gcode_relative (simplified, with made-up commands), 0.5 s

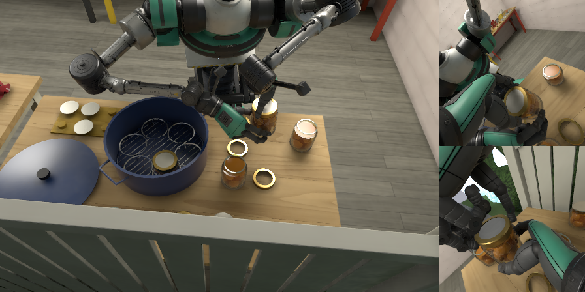R 486 47 160, -19 82 -54, 97 23 1, 74, tips 18 2 125, 23 92 125, 4 90 125, -10 43 55, -22 42 51. L 480 51 237, -1 -1 -100, 88 -47 -1, 65, tips 10 -7 124, 25 -87 126, 7 -86 125, -10 -43 56, -22 -41 51. Base. Camera 1051 -174 854, -58 10 -81, 15 99 2

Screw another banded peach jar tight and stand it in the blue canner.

T1 G91 G1 X0.0 Y0.0 Z0.0 A0.0 B0.0 C0.0 S91.1
T1 M100 (thumb) -2.3 -10.1 -0.5
T1 M100 (index) 0.5 7.9 -0.1
T1 M100 (middle) 0.8 8.8 -0.3
T1 M100 (ring) 0.2 -1.8 4.2
T1 M100 (little) -0.2 -0.6 2.6
T2 G91 G1 X0.0 Y0.0 Z0.0 A0.0 B0.0 C0.0 S50.6
T2 M100 (thumb) 7.9 21.3 8.3
T2 M100 (index) 0.1 -10.8 1.7
T2 M100 (middle) 0.5 -8.4 2.3
